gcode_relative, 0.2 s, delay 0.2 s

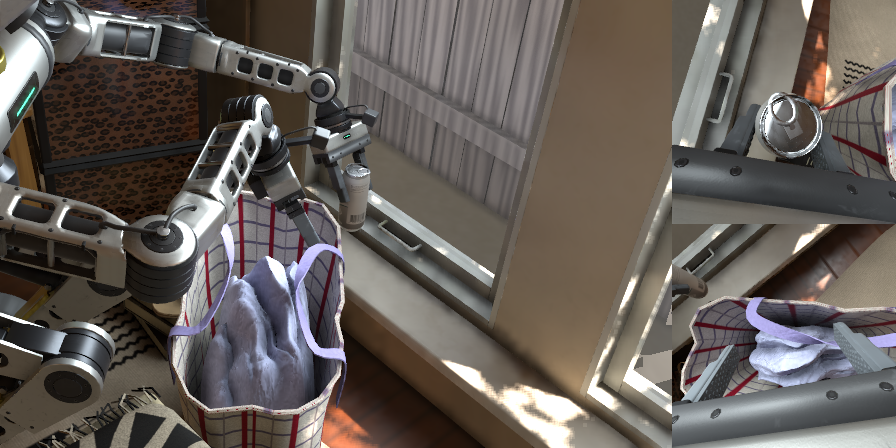R 497 66 567, 40 15 -90, 35 -94 0, 107. L 589 333 433, 38 -35 -86, -68 -73 0, 53. Camera 534 -1031 1418, 1 79 -62, 100 4 8

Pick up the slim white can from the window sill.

T1 G91 G1 X6.5 Y4.7 Z6.1 A2.7 B-5.8 C4.9 S100.9
T2 G91 G1 X0.2 Y-7.4 Z32.8 A-0.3 B-0.2 C2.3 S42.6
